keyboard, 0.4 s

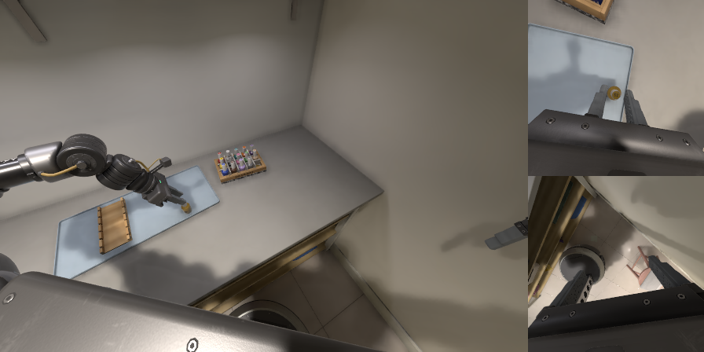R 565 386 140, 0 100 0, 98 0 -18, 110. L -302 523 369, 37 90 24, 54 1 -84, 30. Base. Head 10 48. Camera 614, 0 74 67, 100 0 0

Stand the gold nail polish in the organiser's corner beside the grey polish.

L> f17
